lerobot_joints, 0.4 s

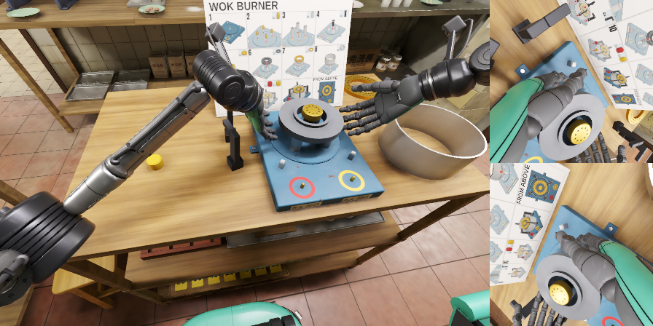R joints 106 90 -101 104 121 -52 97, 518 -320 147, 32 92 -21, 33 -32 -89, 26, tips 69 88 87, 31 126 112, 6 133 120, -20 127 113, -45 107 98. L joints 60 8 -54 98 42 -72 156, 530 -184 144, 24 -95 -18, -37 -27 89, 28, tips 69 -88 87, 30 -126 112, 6 -135 118, -20 -127 113, -45 -107 98. Torso joints 221. Base. Head -10 42. Camera 147 -14 425, 62 -13 -78, -17 -99 3
{"right_j1.pos": 106.3, "right_j2.pos": 90.1, "right_j3.pos": -101.2, "right_j4.pos": 104.1, "right_j5.pos": 121.5, "right_j6.pos": -51.9, "right_j7.pos": 96.6, "right_grip.pos": 28, "right_thumb_x.pos": 68.9, "right_thumb_y.pos": 87.9, "right_thumb_z.pos": 86.9, "right_index_x.pos": 31.1, "right_index_y.pos": 125.7, "right_index_z.pos": 111.9, "right_middle_x.pos": 5.9, "right_middle_y.pos": 133.0, "right_middle_z.pos": 119.7, "right_ring_x.pos": -20.4, "right_ring_y.pos": 126.8, "right_ring_z.pos": 113.4, "right_little_x.pos": -45.1, "right_little_y.pos": 106.7, "right_little_z.pos": 98.4, "left_j1.pos": 60.5, "left_j2.pos": 8.0, "left_j3.pos": -54.2, "left_j4.pos": 97.7, "left_j5.pos": 42.0, "left_j6.pos": -71.8, "left_j7.pos": 156.2, "left_grip.pos": 29, "left_thumb_x.pos": 68.5, "left_thumb_y.pos": -87.8, "left_thumb_z.pos": 86.5, "left_index_x.pos": 30.3, "left_index_y.pos": -126.5, "left_index_z.pos": 112.2, "left_middle_x.pos": 5.5, "left_middle_y.pos": -135.4, "left_middle_z.pos": 118.1, "left_ring_x.pos": -20.4, "left_ring_y.pos": -126.8, "left_ring_z.pos": 113.2, "left_little_x.pos": -44.6, "left_little_y.pos": -107.2, "left_little_z.pos": 97.9, "t1.pos": 221.1, "forward.pos": 0.0, "left.pos": 0.0, "turn_left.pos": 0.0, "pan.pos": -9.8, "tilt.pos": 42.5}

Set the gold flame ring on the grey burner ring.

{"right_j1.pos": 107.6, "right_j2.pos": 90.8, "right_j3.pos": -98.5, "right_j4.pos": 102.8, "right_j5.pos": 122.1, "right_j6.pos": -56.3, "right_j7.pos": 97.0, "right_grip.pos": 28, "right_thumb_x.pos": 68.9, "right_thumb_y.pos": 87.9, "right_thumb_z.pos": 87.0, "right_index_x.pos": 31.0, "right_index_y.pos": 125.7, "right_index_z.pos": 111.9, "right_middle_x.pos": 5.6, "right_middle_y.pos": 133.7, "right_middle_z.pos": 118.8, "right_ring_x.pos": -20.9, "right_ring_y.pos": 127.0, "right_ring_z.pos": 113.4, "right_little_x.pos": -45.1, "right_little_y.pos": 106.8, "right_little_z.pos": 98.3, "left_j1.pos": 61.5, "left_j2.pos": 9.0, "left_j3.pos": -52.1, "left_j4.pos": 100.9, "left_j5.pos": 43.6, "left_j6.pos": -75.2, "left_j7.pos": 156.7, "left_grip.pos": 29, "left_thumb_x.pos": 68.6, "left_thumb_y.pos": -87.8, "left_thumb_z.pos": 86.7, "left_index_x.pos": 31.4, "left_index_y.pos": -125.6, "left_index_z.pos": 112.4, "left_middle_x.pos": 5.2, "left_middle_y.pos": -135.1, "left_middle_z.pos": 118.3, "left_ring_x.pos": -20.4, "left_ring_y.pos": -126.8, "left_ring_z.pos": 113.1, "left_little_x.pos": -44.1, "left_little_y.pos": -108.0, "left_little_z.pos": 97.8, "t1.pos": 221.1, "forward.pos": -0.1, "left.pos": 0.0, "turn_left.pos": 0.0, "pan.pos": -9.8, "tilt.pos": 42.5}
